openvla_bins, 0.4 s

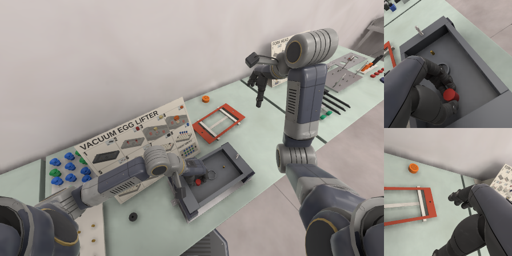R 231 -129 539, 0 61 79, 0 -79 61, 96, tips 15 -12 123, 21 106 124, 4 106 125, -13 107 122, -28 104 102. L 23 214 580, 8 73 68, -90 35 -27, 14, tips 15 -33 124, 24 -62 124, 5 -61 124, -10 -43 56, -22 -42 50. Base. Head 0 52. Camera 674, 0 -61 -79

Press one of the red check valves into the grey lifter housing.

128 128 128 128 128 128 255 128 128 128 128 128 128 128 128 128 128 128 128 128 128 128 128 128 128 128 128 128 47 127 142 132 130 118 131 128 121 130 128 128 128 128 128 128 128 128 128 128 128
